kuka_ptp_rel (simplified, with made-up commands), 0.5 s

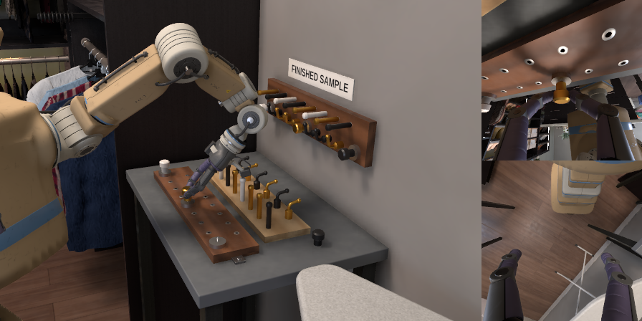R joints 162 5 -117 89 -77 68 75, 324 -123 1105, 0 0 -100, 0 100 0, 126, tips 0 -74 146, 0 74 147. L joints 137 21 116 98 55 74 -72, 177 485 919, -49 -42 -76, 65 -76 0, 21, tips 0 18 146, 0 -19 146. Torso joints 381. Base. Camera 919 -323 1423, -55 75 -36, 81 59 1

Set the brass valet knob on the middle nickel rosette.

L: PTP_REL {A1 -0.07, A2 0.05, A3 0.05, A4 -0.04, A5 -0.01, A6 -0.06, A7 0.00}
L: GRIP(35.3)
L: SET_thumb({thumb_x 0.0, thumb_y 26.0, thumb_z 7.7})
L: SET_index({index_x 0.0, index_y -34.5, index_z 12.2})
